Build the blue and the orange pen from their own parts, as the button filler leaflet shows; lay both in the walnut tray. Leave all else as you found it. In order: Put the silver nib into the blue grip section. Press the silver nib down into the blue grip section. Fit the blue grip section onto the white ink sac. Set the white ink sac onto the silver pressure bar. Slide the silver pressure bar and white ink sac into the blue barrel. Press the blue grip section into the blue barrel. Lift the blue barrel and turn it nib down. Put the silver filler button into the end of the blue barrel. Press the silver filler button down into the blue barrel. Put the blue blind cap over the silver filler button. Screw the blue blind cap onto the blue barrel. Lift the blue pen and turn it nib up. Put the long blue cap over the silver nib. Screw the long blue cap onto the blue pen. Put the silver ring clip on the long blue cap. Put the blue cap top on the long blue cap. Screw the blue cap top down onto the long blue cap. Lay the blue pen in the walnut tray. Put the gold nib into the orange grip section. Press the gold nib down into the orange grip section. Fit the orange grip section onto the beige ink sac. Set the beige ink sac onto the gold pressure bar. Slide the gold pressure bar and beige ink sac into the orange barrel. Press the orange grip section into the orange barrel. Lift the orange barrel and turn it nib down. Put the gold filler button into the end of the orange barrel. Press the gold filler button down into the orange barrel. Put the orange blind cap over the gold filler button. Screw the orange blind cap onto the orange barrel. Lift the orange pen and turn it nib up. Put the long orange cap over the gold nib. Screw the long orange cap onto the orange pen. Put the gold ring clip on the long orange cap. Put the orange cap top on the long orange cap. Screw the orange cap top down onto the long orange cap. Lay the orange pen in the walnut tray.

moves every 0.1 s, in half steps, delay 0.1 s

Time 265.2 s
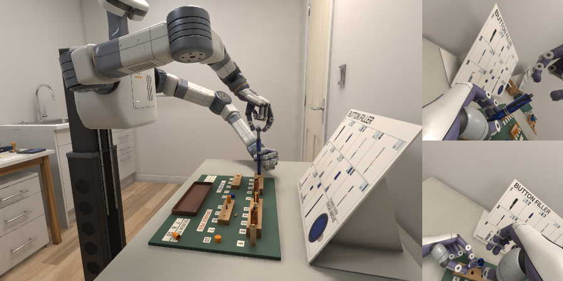C512 R539534460500600500592500461028t515525625i523570626m506566624r490540566l479539559e488472391 L540563461442500419419500558009t515464624i524441626m506440625r490457556l478459551e508515563

Rt500469497i495528496m501486461
Ri494517496m501495471
hold
Rm500499494
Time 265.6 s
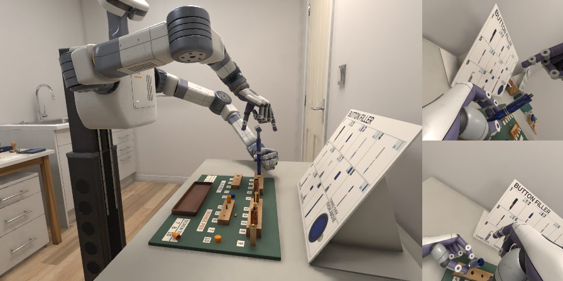C512 R539534460500600500592500461069t515491624i518604624m506544581r490540566l479539559e488472391 L540563461442500419419500558009t515464624i524441626m506440625r490457556l478459551e508515563

Rm500500497
Rm500500498
R500500498500498500500t500510502i500490502
R495500489500490500500t501516500i500483500
R492500475500478500500t500515498i500484497
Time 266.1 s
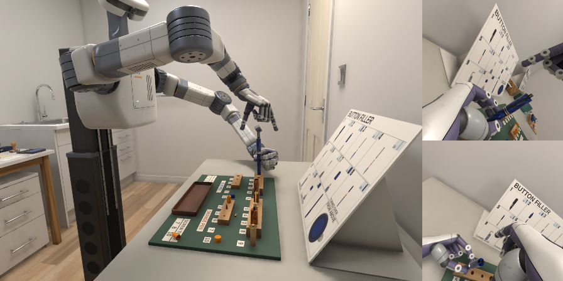C512 R539534460500600500592500462069t515490623i515604624m506544574r490540566l479539559e488472391 L540563461442500419419500558009t515464624i524441626m506440625r490457556l478459551e508515563

R487502454500458500500t500511494i500488490
R482506441500440500500t500511488i501488484e444502401
R479518438502428500500t501511486i501489487e432508397
R480526441502422500500t501512488i501490492
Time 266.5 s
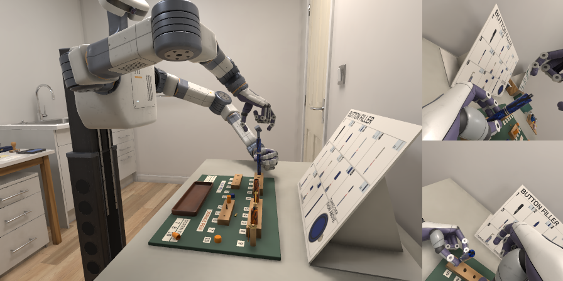C512 R536535450500600500600500496035t516511615i516579612m506544574r490540566l479539559e476473372 L540563461442500419419500558009t515464624i524441626m506440625r490457556l478459551e508515563

R481538447500420500500t501512493i501491498
R485546451500420500500t500504497i500497499
R489552462500424500500t500504499i500497499m500500498r500500498l500500499e458522457
R492550471500430500500t500501500i500498500m500499500r500500501l500500501e475514476
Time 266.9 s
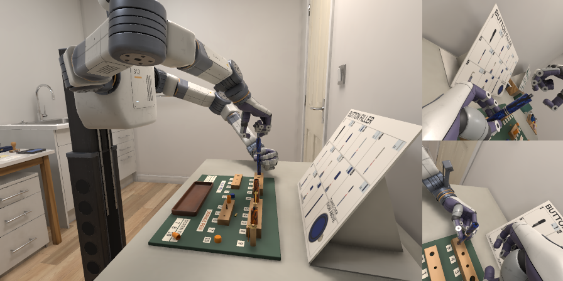C512 R532543439500600500586500551020t516522606i517571607m506544574r490540566l479539559e465479358 L540563461442500419419500558009t515464624i524441626m506440625r490457556l478459551e508515563

R495554479500438500500m500500501r500500501l500500501e491522491
R496558485500444500500t500499500i500500501m500500501r500500501
R497550492500460500500t500502499i500497499m500500499r500500499l500500499
R499536496500478500500t500501500i500499500m501500500r500499500l500499500
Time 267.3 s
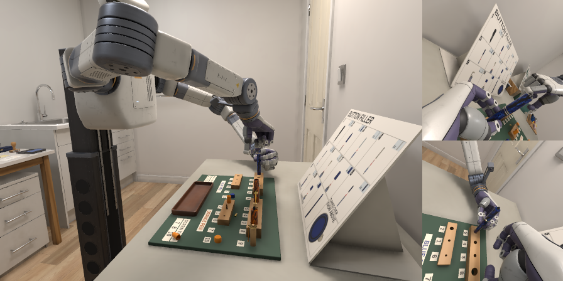C512 R531553435500600500560500580018t516523606i517569608m506543574r490540566l479539560e464483357 L540563461442500419419500558009t515464624i524441626m506440625r490457556l478459551e508515563

R498522498500490500500t500502500i500497499m500500499r500500499l500500499
Rt501501501i500501501m500500501r500500501l501500500
hold
hold
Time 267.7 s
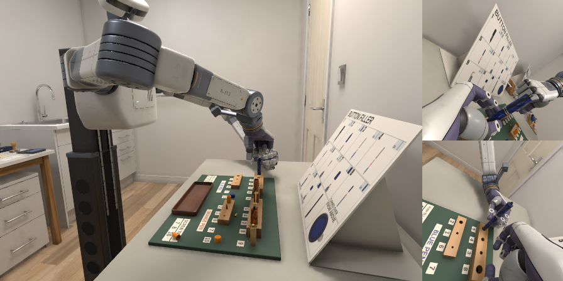C512 R531558434500600500551500586015t517525606i517567607m506543574r490540566l479539559e464488357 L540563461442500419419500558009t515464624i524441626m506440625r490457556l478459551e508515563

R501500496
R500498486500498500500
R502500470
R503512450500496500500
